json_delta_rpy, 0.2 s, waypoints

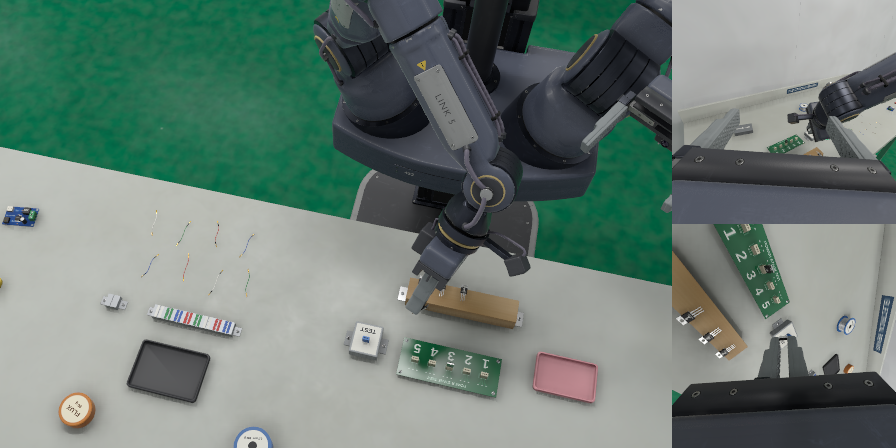R 463 -15 105, 48 -28 -83, 80 -25 55, 9. L 324 205 319, 82 -55 -16, -56 -83 -4, 110. Camera 876 -5 1102, -45 -14 -88, -24 97 -3

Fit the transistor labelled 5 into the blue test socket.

{"right": {"position": {"x": 12.2, "y": -22.5, "z": -1.9}, "rotation": {"roll": 12.8, "pitch": 1.5, "yaw": -16.9}, "grip": 0.00}, "left": {"position": {"x": 0.5, "y": -0.6, "z": -0.1}, "rotation": {"roll": 0.1, "pitch": 0.0, "yaw": 0.0}}}
